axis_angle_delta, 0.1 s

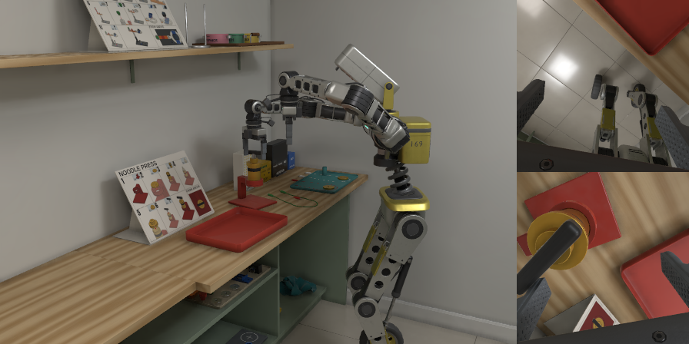R 571 -128 244, -1 0 -100, -66 75 0, 110. L 427 232 386, 0 0 -100, 0 -100 0, 110. Base. Camera 455 2168 757, 4 -97 -25, -100 -4 -1

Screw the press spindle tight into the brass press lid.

right position: -0.1 -2.6 -0.1; gripper: 10.4
left position: 0.0 0.0 0.0
base: 0.0 0.0 0.0
